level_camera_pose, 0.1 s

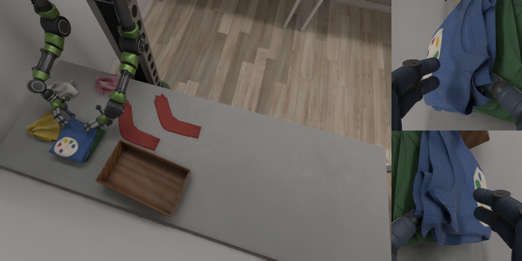R -717 967 396, 50 32 -81, -12 -90 -43, 43, tips 0 -34 145, 12 26 146, -12 26 146. L -589 966 357, -86 32 -41, 13 90 43, 44, tips 0 35 146, 12 -26 146, -12 -26 146. Base. Camera 1835, 1 94 34, 100 -1 0
R321742349550532419488410457043t500500500i500500500m500500500 L353741339414532459513590543044t500500500i500500500m500500500 B500500500

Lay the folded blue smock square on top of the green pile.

R321742349550531419488410458042t500502501m500501500 L353741339414531459513590542044t500499500
